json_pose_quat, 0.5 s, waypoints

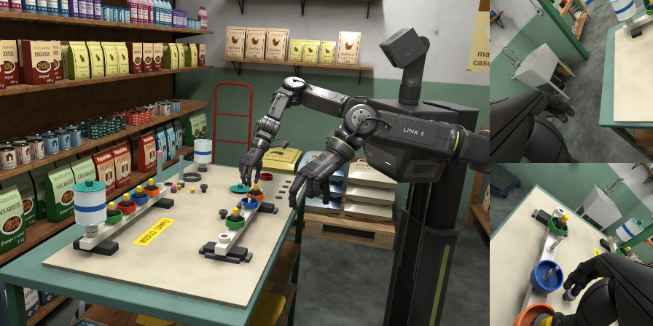R 522 -108 135, 1 0 -100, 77 64 0, 30, tips 14 18 104, 20 61 105, 5 61 105, -8 34 55, -18 33 50. L 525 411 266, 1 0 -100, -98 -21 -1, 69, tips 13 2 105, 20 -80 105, 5 -80 105, -8 -33 55, -18 -33 50. Base. Camera 874 1226 598, -23 -93 -28, -97 22 5
{"right": {"position": [0.522, -0.108, 0.135], "rotation": [0.003, 0.424, 0.906, 0.000], "gripper": 0.030, "thumb": [0.014, 0.018, 0.104], "index": [0.020, 0.061, 0.105], "middle": [0.005, 0.061, 0.105], "ring": [-0.008, 0.034, 0.055], "little": [-0.018, 0.033, 0.050]}, "left": {"position": [0.525, 0.411, 0.266], "rotation": [0.000, -0.777, 0.630, -0.004], "gripper": 0.069, "thumb": [0.013, 0.002, 0.105], "index": [0.020, -0.080, 0.105], "middle": [0.005, -0.080, 0.105], "ring": [-0.008, -0.033, 0.055], "little": [-0.018, -0.033, 0.050]}, "base": [0.000, 0.000, 0.000]}

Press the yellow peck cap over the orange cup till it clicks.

{"right": {"position": [0.524, -0.110, 0.115], "rotation": [0.007, 0.424, 0.905, 0.005], "gripper": 0.044, "thumb": [0.005, 0.003, 0.105], "middle": [0.005, 0.060, 0.105]}, "left": {"position": [0.527, 0.409, 0.266], "rotation": [0.000, -0.777, 0.630, -0.002], "thumb": [0.013, 0.001, 0.105], "ring": [-0.008, -0.034, 0.055]}}
